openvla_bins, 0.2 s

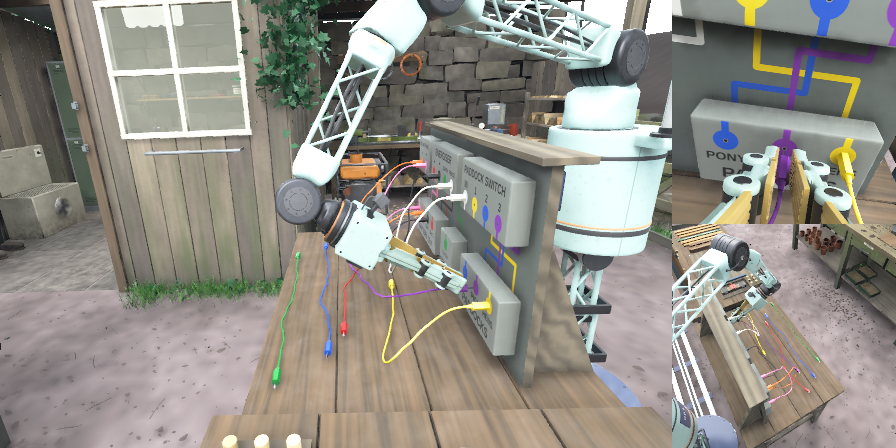R 228 109 762, 88 45 14, -1 32 -95, 13. Camera 494, -4 -95 -32

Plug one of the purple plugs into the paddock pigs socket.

133 128 128 128 128 128 0
